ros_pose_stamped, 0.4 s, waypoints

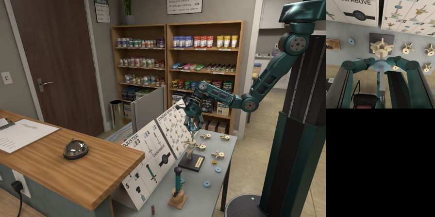R 491 -194 247, 0 0 -100, -93 -35 0, 34, tips 0 -23 152, 22 13 152, -23 13 152. Base. Camera 966 709 780, -29 -88 -37, -95 32 -3
pose: {position: {x: 0.4906, y: -0.1937, z: 0.2473}, orientation: {x: -0.823, y: 0.568, z: 0.002, w: 0.000}}
gripper: {position: 0.0336}
thumb: {thumb_x: 0.0000, thumb_y: -0.0235, thumb_z: 0.1519}
index: {index_x: 0.0221, index_y: 0.0127, index_z: 0.1515}
middle: {middle_x: -0.0228, middle_y: 0.0132, middle_z: 0.1521}
base: {forward: 0.0000, left: 0.0000, turn_left: 0.000}

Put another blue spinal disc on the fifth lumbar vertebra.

pose: {position: {x: 0.4903, y: -0.1935, z: 0.2428}, orientation: {x: -0.819, y: 0.574, z: -0.001, w: 0.000}}
gripper: {position: 0.0190}
thumb: {thumb_x: 0.0000, thumb_y: -0.0188, thumb_z: 0.1509}
index: {index_x: 0.0148, index_y: 0.0106, index_z: 0.1495}
middle: {middle_x: -0.0157, middle_y: 0.0101, middle_z: 0.1495}
base: {forward: 0.0003, left: 0.0000, turn_left: 0.001}
